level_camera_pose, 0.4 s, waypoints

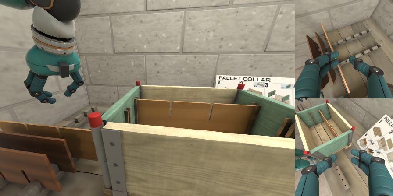R 454 -23 183, -52 74 42, 62 0 78, 34, tips 0 -26 145, 12 25 147, -12 25 147. L -257 89 276, -49 80 35, 58 0 81, 24, tips 0 21 145, 12 -20 146, -12 -20 146. Base. Head 3 20. Camera 1078, 0 34 94, 100 0 0
R614494296448574542562500578034t500500500i500500500m500500500 L436522319451580535558500581024t500500500i500500500m500500500 B500500500 E500500

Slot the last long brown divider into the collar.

R614495296448574542562500578034t500499501 L421532317442580513522500598025 E499500
